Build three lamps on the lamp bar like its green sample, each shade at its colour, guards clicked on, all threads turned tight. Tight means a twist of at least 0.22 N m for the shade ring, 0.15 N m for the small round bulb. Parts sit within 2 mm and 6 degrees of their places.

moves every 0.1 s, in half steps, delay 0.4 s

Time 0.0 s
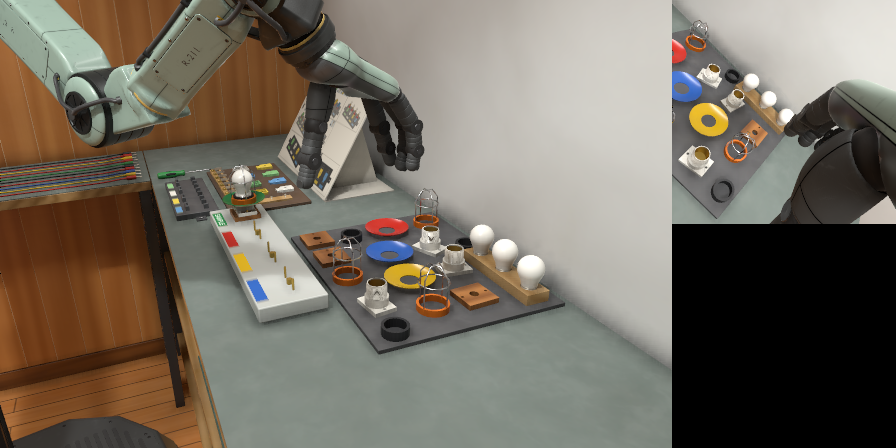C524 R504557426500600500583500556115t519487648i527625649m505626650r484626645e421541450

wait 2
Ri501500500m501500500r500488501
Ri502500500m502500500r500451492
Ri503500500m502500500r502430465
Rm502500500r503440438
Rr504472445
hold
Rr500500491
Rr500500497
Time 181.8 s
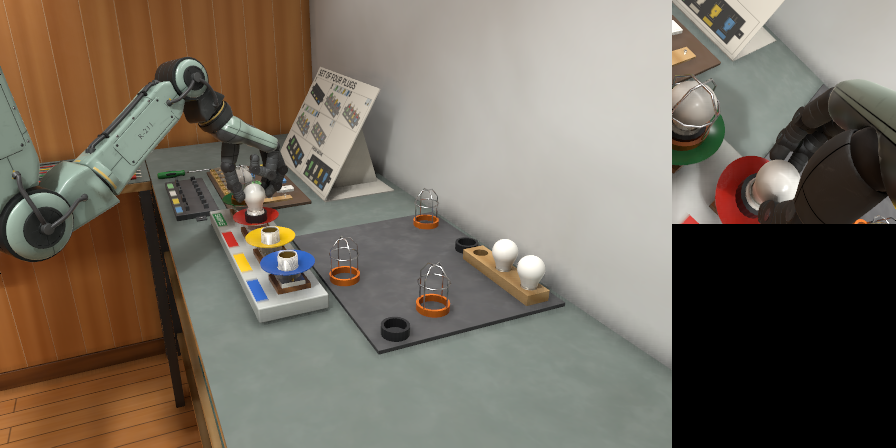C524 R457598519500600501590500543037t519528648i531584650m508584650r487550568e391576435

R500502502498546500500
R500502502498512502500i500501500m500501500
R498500500t501499500i500501500m500501500
R498498498500498500500t500498500i500503500m500502500
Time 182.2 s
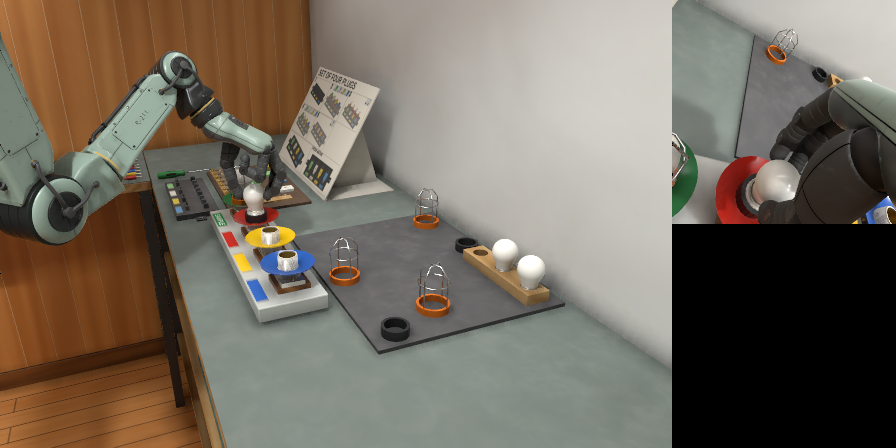C524 R457598519500600501598500481039t518527649i531584650m508585650r487551567e394573447

Rt500497500i500503500m500503500
Rt500498500
R500500502500496500500i500502500r500499506
R500500500500470500500t501499500
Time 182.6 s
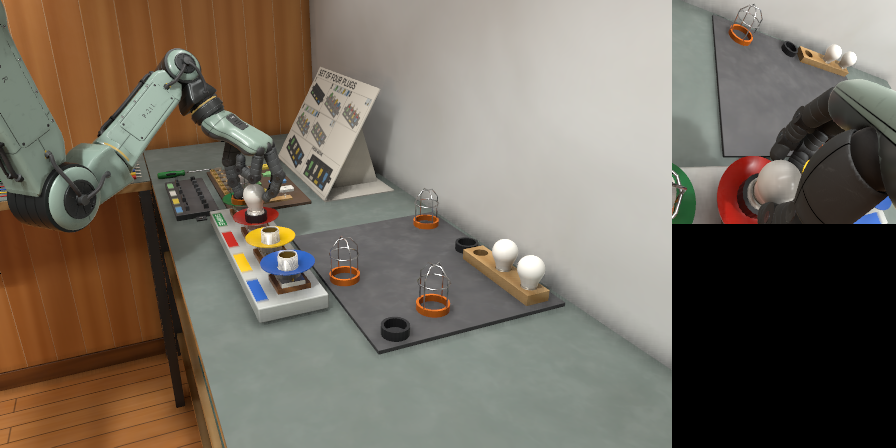C524 R457598519500600500597500476042t519525648i531586650m508587650r487550567e395573449

R500498498500438500500r500499507
R500496496500422500500r500499507
R500496498500422500500r500499506
R500500500502426500500
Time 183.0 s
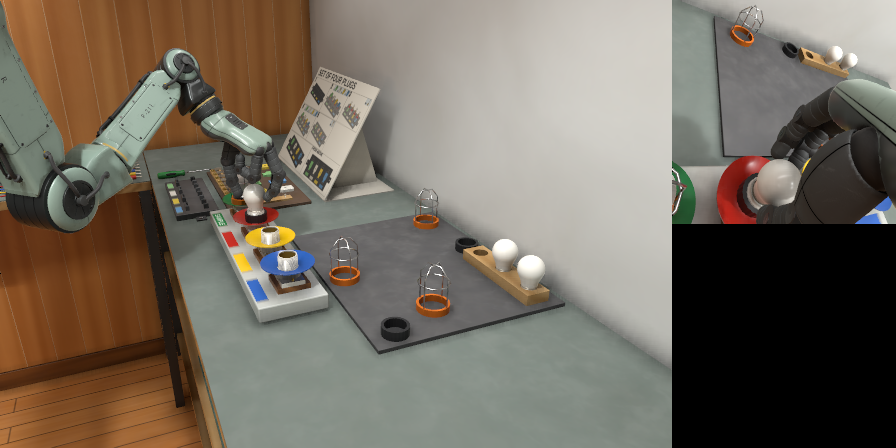C524 R457598519500600500598500481046t519524648i531589650m508589650r487550570e394573446

R500500500502428500500
R500500498502430500500
R502498498502432500500
R500500498502432500500
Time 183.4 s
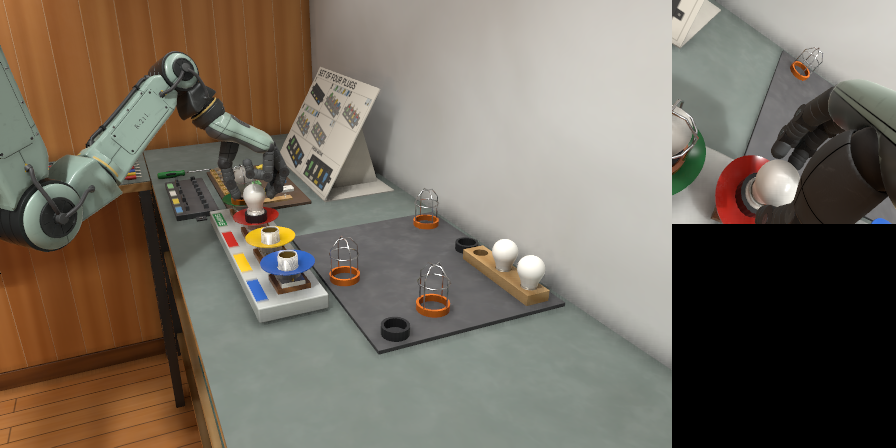C524 R456597519500600499593501536047t519523648i531589650m508589650r487548579e392576435

R500500500502432500500
R502500500502432500500
R502500500502432500500
R502500500500428502500
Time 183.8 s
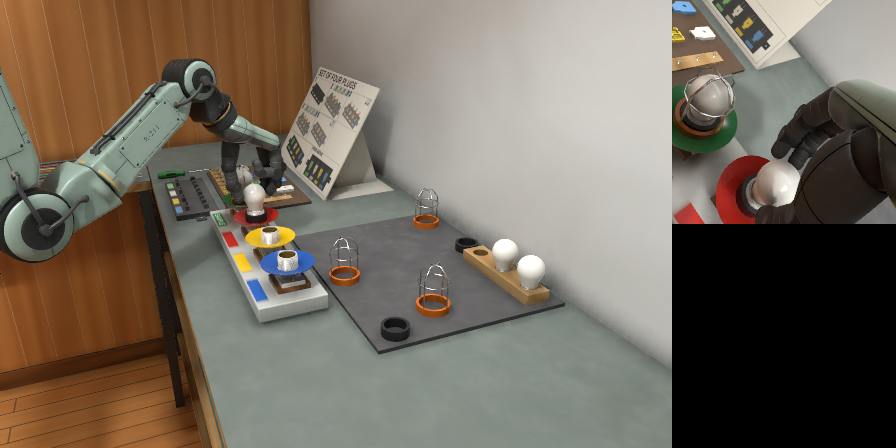C524 R457597519500600499562501578047t519523648i531589650m508589650r487548579e392576432

R502500498500422502500
R502498498500420500500t500503500i500497500m500497500
R502498500500424500500t500505500i500495500m500495500
R502498500498436502500i500495500m500495500
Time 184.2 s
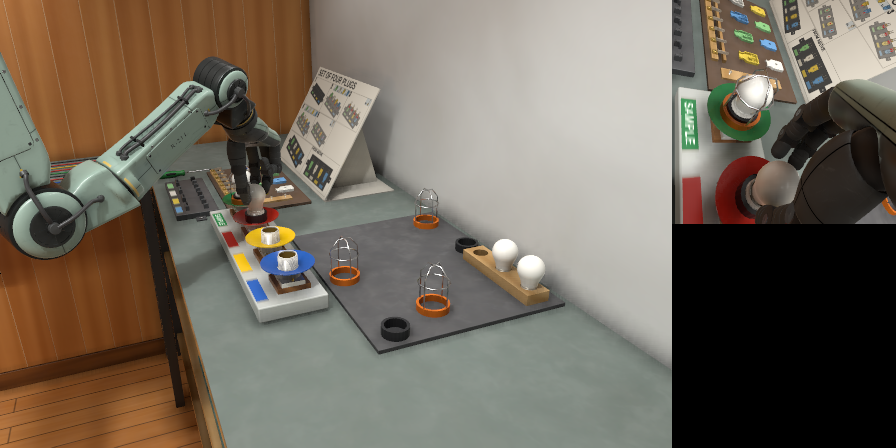C524 R456597519500600500507500600047t519523648i531589650m508589650r487548579e400574436

R502500500498456502500t500504500i500496500m500496500
Rt500501500i499499500m500499500
R500502500500508502500t500505499i499497499m500498499r500500499
R498502498500534502500t500510498i499495499m500496498r500500496
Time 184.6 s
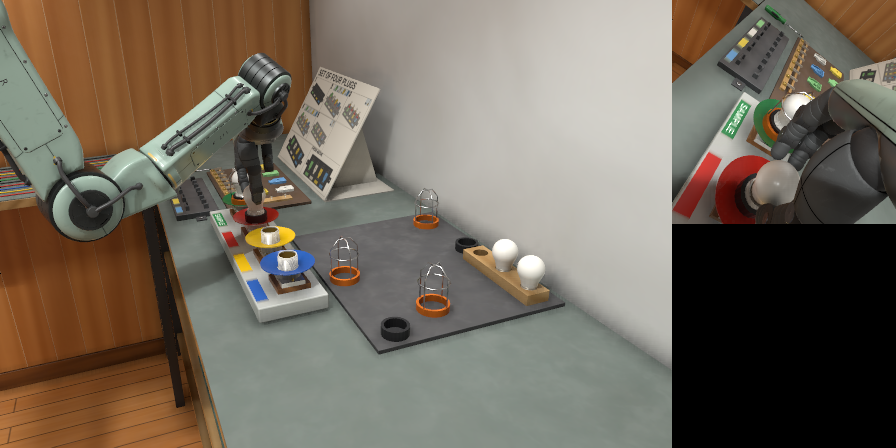C524 R457597519501600500453500588040t520526648i531585650m508586650r487548579e412570444

R498502498500564500500
R498502500500582500500t502511498i499494499m500495499r500500496
R498502500500584500500r500500497
R498502500500578500500m500494499r500500497
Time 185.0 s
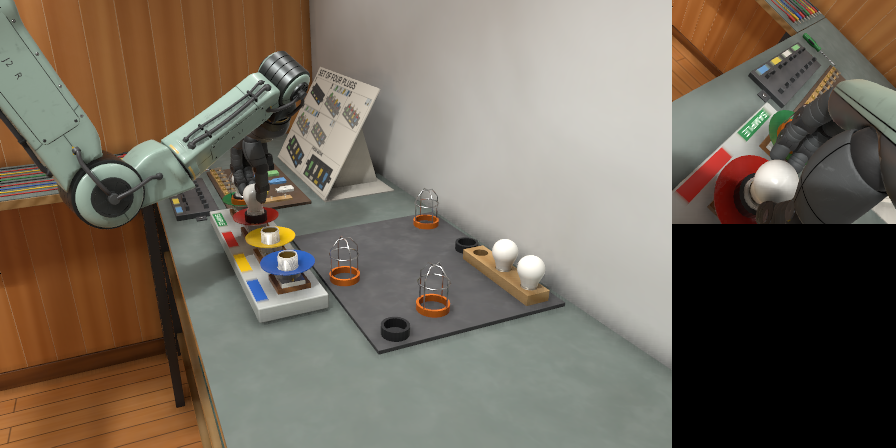C524 R457597519500600500452500588039t519527648i531585650m508584650r487548579e412570444

R498502502500574498500r500501497
R498502502500572498500
R498502500500570498500m500495499r500501497
R498502500500568500500
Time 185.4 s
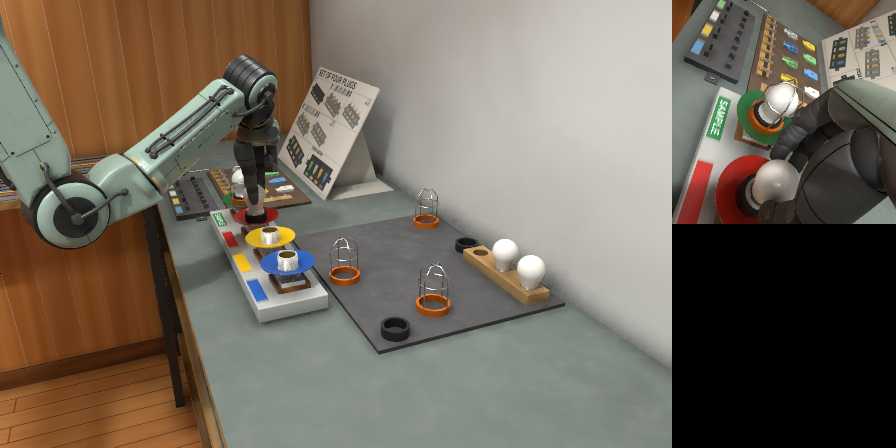C524 R457598519499600500515500599037t518528648i531584650m508584650r487548573e399575436

R498502502500566500500r500501497
R498502502500568498500
R498502502500568498500
R498502502500570500500t503511498r500502499
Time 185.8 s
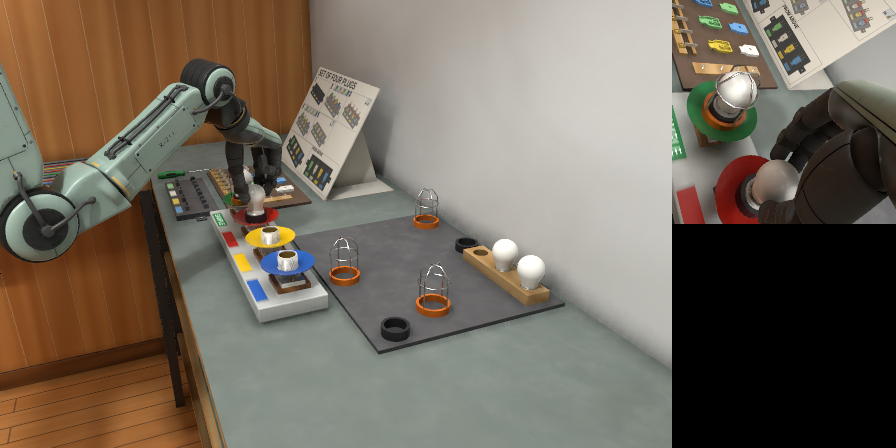C524 R457598519499600500563500578037t519528648i531584650m508584650r487550570e392576432

R498502504498572500500
R500502504498574500500t502509499i500495499m500496499r500501500
R500502504498576500500t501504500i500498500m500498500r500499500
R500502502498572502500t499500500i500501500m500501500
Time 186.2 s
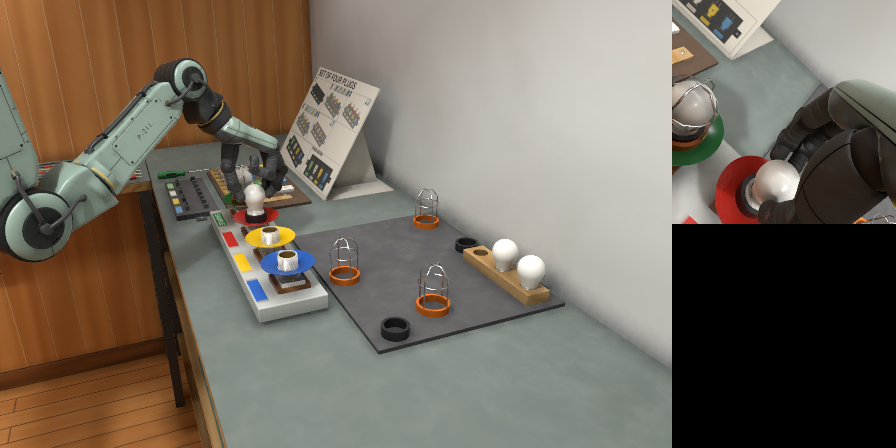C524 R457598519500600501593500536037t519528648i531584650m508584650r487551568e391576435

R500502502498520500500r500499500
R500500502498458500500t500499500i500501500m500501500
R498498498500426500500t501499500i500501500m500501500
R498496496502422500500t501498500i500503500m500502500
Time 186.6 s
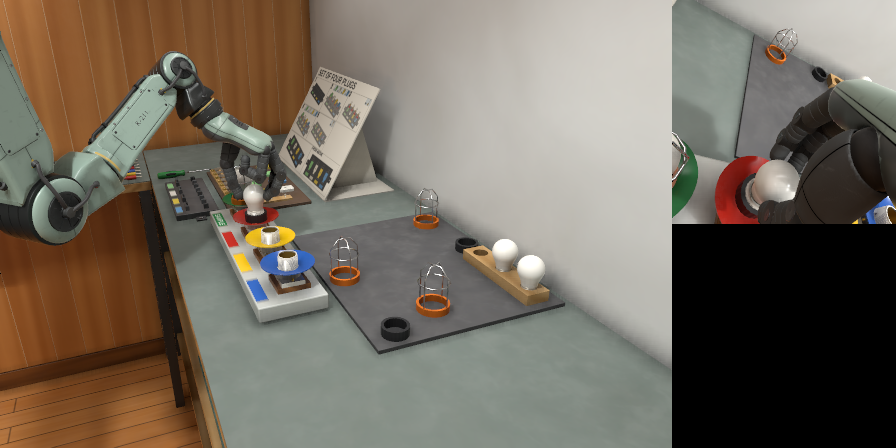C524 R457598519500600500599500488038t518527649i531584650m508584650r487551567e394573447

R498498498502426500500t500497500i500503500m500503500
R500500500500428500500t500498500
R500500500500428500500i500501500m500502500r500499502
R502498500502430500500i500501500r500499506
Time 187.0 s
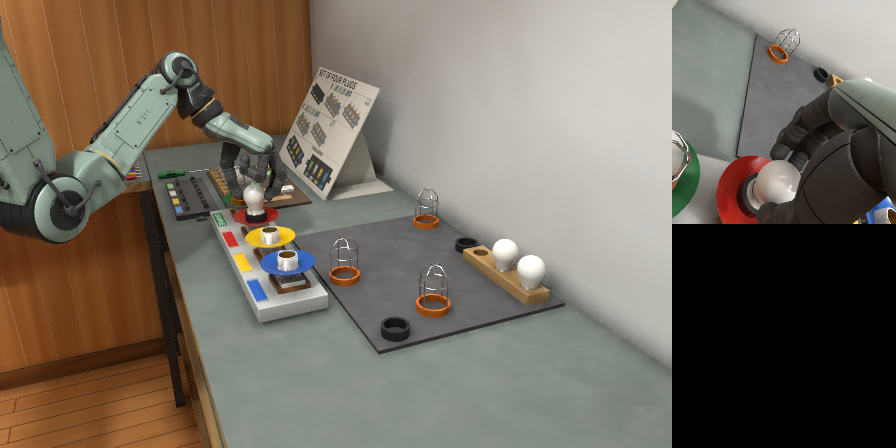C524 R457598519500600500597500525042t519525648i531587650m508587650r487551567e392575438

R500500498502432500500t501499500r500497508
R500500498502432500500r500498507
R502500500502432500500r500499506
R502500500502432500500
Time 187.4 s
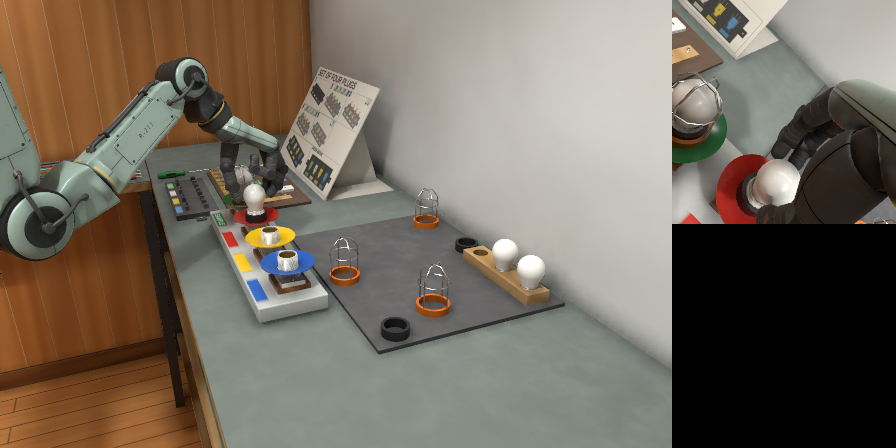C524 R456598519500600499575501567046t518523648i531589650m508589650r487550569e391576432

R502500500500428502500r500501503
R502500498500424502500
R502498500500422502500t500502500i500498500m500497500
R500498500498422502500t500505500i500495500m500494500
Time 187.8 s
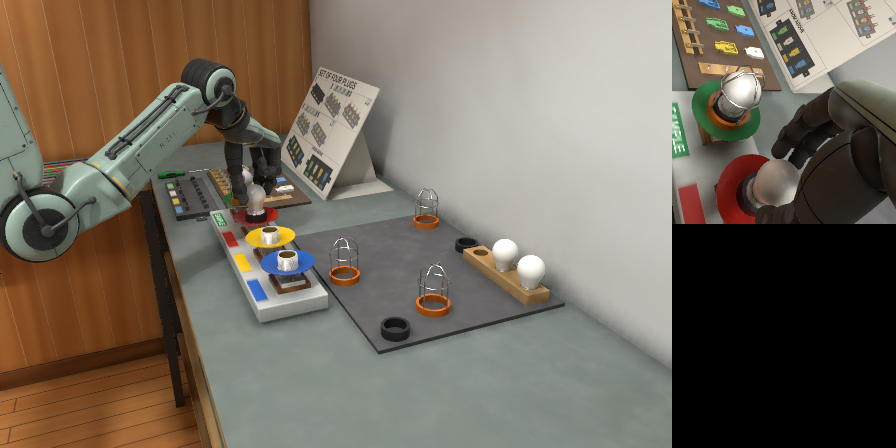C524 R457598519501600500532500595048t519523648i531589650m508590650r487548578e396575434

R500498500498430500500i500495500
R502500500500450500500t500504500i500495500m500499500
R502500498500474502500t500501500i500499500m500499499
R500500498500500502500t500504499i499497499m500497498r500500499
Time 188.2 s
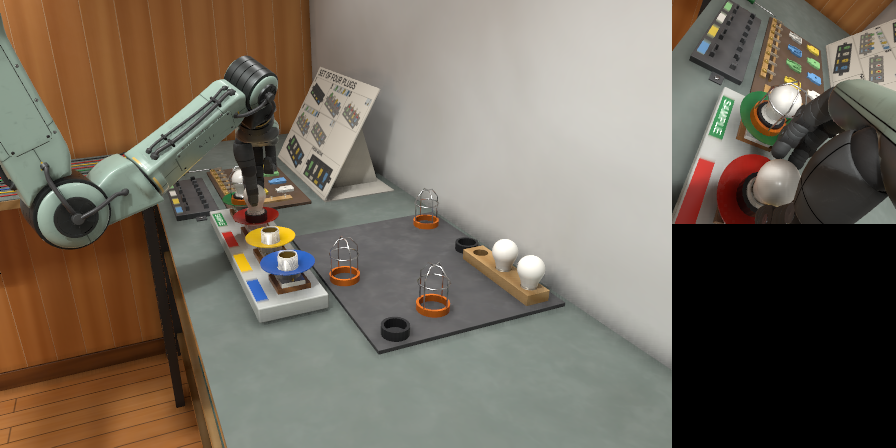C524 R457598519500600500475500597046t519524648i531588650m508588650r487549580e409572442

R498502500498524502500t500508498i499496498m500494498r500500496
R498502500498556500500t500507499i499496499m500496499
R498502500500580500500t502508499r500500496
R498502500502584500500t502509499m500496500r500500497
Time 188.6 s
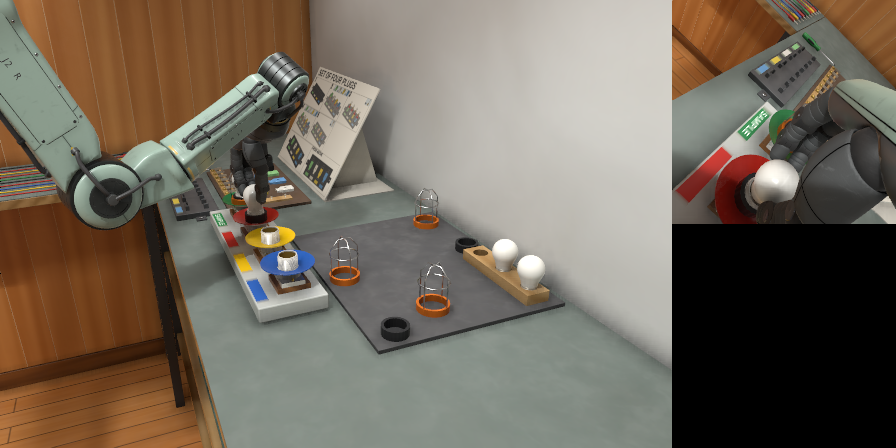C524 R457598519500600501446500584040t520526649i531585650m508585650r487549580e414569445

R498502500500578498500t502510498i500496499m500495499r500500497
R498502500500576498500i500495499r500500497
R498502502500572500500r500501497
R498502502500570500500r500501497
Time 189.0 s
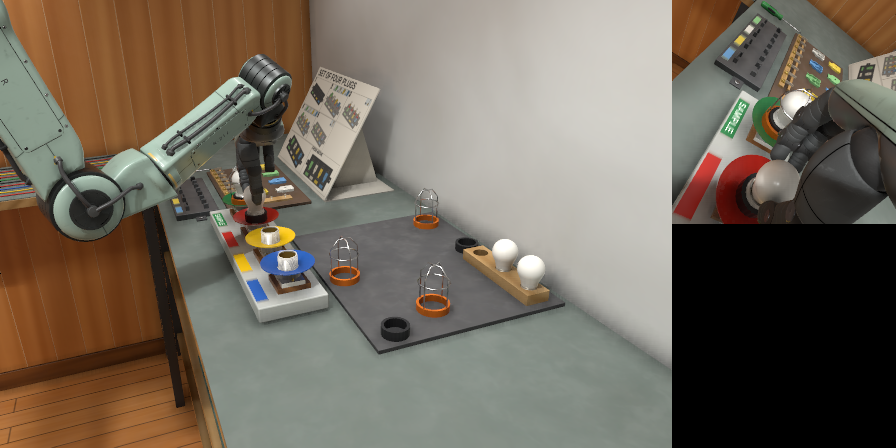C524 R457598519499600500489500599038t519527648i530584650m508584649r487549575e403574438

R498502500500568498500r500501497
R498502500500568498500
R498502502500568498500r500501498
R498502502500568500500
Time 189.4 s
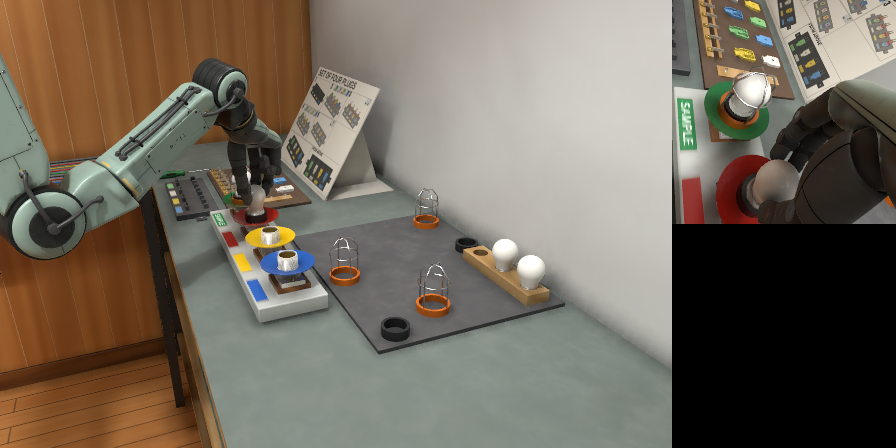C524 R457598519499600500549501587038t519527648i531584650m508584650r487550571e393576433

R498502502500568500500
R498502502500570500500
R500502504498574500500
R500502504498576500500t501505500i499498500m500497500
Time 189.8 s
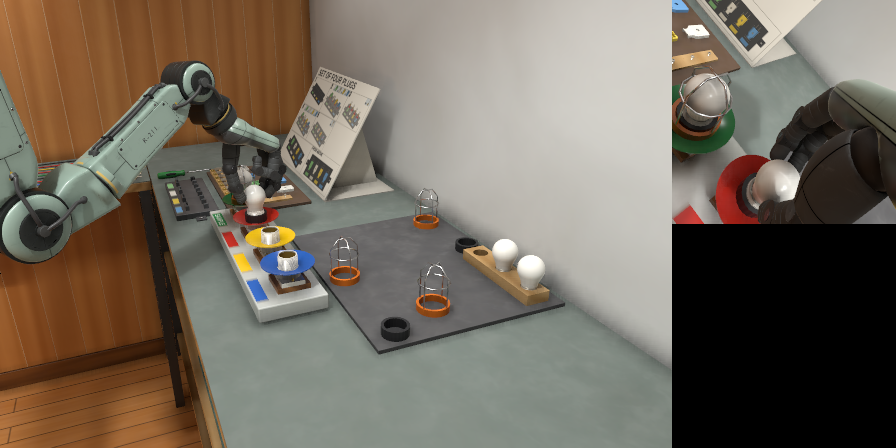C524 R457598519500600500582500557037t519528648i531584650m508584650r487550568e391576433

R500500504498576500500t500501500i500501500m500500501
R500500502498556500500t500499500m500501500
R500502502498522500500
R500500500500500500500t501499500i500501500m500501499
